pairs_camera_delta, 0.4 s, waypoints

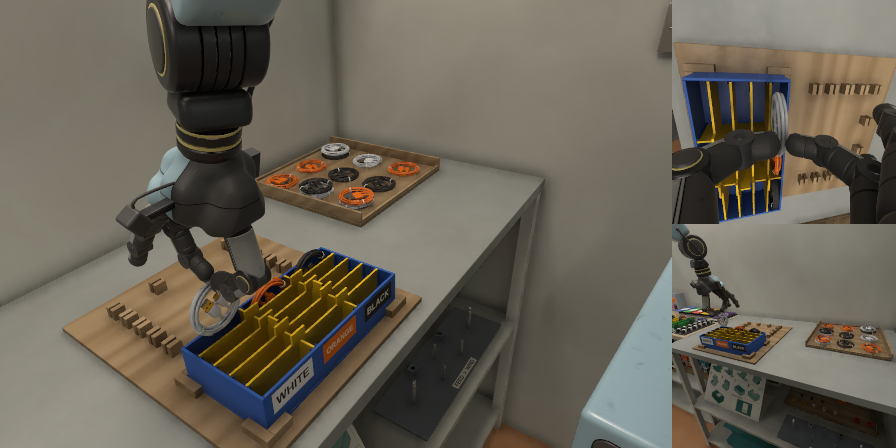R -145 66 563, -14 79 60, -80 -45 41, 4, tips 0 -16 158, 30 97 176, 0 12 161, -30 95 176. Base. Camera 1339, -5 -87 -49

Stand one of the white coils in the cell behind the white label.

position x=-5 y=+3 z=+11 rotation rx=-0.9 ry=+1.1 rz=-0.9 grip=-4 thumb thumb_x=+0 thumb_y=+7 thumb_z=-4 index index_x=+0 index_y=+0 index_z=+0 middle middle_x=+0 middle_y=-12 middle_z=-7 ring ring_x=+0 ring_y=+0 ring_z=+0
